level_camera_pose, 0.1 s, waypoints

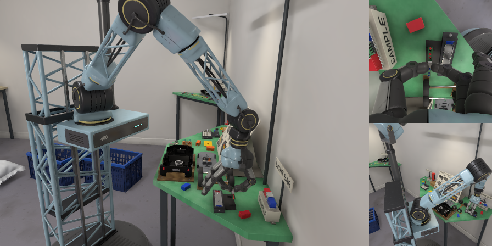R 189 495 826, -5 100 0, -100 -5 7, 3, tips 0 -16 158, 30 104 172, 0 10 160, -30 104 172. Camera 545, 1 28 96, 100 -2 0
R547624456495600500400495507003t500500500i500500500m500500500r500500500

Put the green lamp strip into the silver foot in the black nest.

R547623456495600500400495509000t500502499i500496502m500497498r500496502
